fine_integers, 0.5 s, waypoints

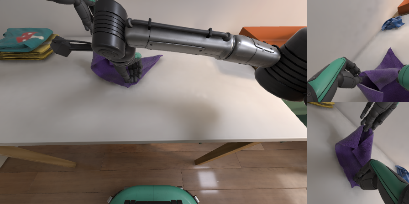R 542 91 816, 0 -1 -100, 100 10 0, 0, tips 12 49 122, 21 48 125, 2 48 124, -12 47 121, -28 49 109. L 646 182 927, 13 -6 -99, -94 31 -14, 0, tips 15 -42 125, 22 -57 125, 5 -54 126, -13 -49 122, -28 -51 110. Base. Head 0 32. Camera 245 0 1086, 59 0 -80, 0 -100 0
54177,9108,81610,21055,23210,-156,0,1214,4868,12213,2095,4782,12482,222,4758,12421,-1250,4709,12144,-2767,4892,10949,64635,18163,92729,-17921,24830,-1886,0,1525,-4205,12468,2170,-5740,12550,465,-5389,12641,-1266,-4900,12201,-2799,-5070,10965,0,0,0,-14,5589

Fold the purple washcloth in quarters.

54176,9078,81404,21029,23235,-202,0,1974,7725,10539,1895,2877,11515,458,3969,11955,-1247,4772,12142,-2767,4886,10949,66836,20595,90359,-18807,24143,-1846,0,1952,-7711,10548,1987,-3900,11762,494,-4122,12030,-1265,-4905,12200,-2790,-5066,10966,-12,15,1,-7,5588
